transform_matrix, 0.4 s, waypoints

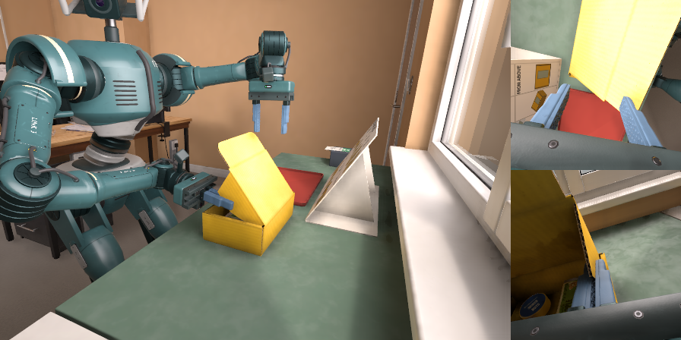R 472 -109 107, 99 -3 -16, -4 -100 -4, 2. L 494 72 259, 3 -4 -100, -100 -2 -3, 66. Base. Camera 765 -640 380, -38 87 -30, 91 41 3
right matrix: 0.162 -0.042 0.986 0.472 -0.045 -0.998 -0.035 -0.109 0.986 -0.039 -0.164 0.107; gripper: 0.002
left matrix: 0.022 -0.999 0.033 0.494 -0.999 -0.023 -0.037 0.072 0.038 -0.032 -0.999 0.259; gripper: 0.066
base: 0.000 0.000 0.000

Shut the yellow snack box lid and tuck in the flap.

right matrix: 0.166 -0.041 0.985 0.472 -0.053 -0.998 -0.033 -0.109 0.985 -0.046 -0.168 0.107; gripper: 0.000
left matrix: 0.012 -1.000 0.025 0.492 -1.000 -0.013 -0.026 0.024 0.026 -0.025 -0.999 0.245
base: 0.000 0.001 0.000
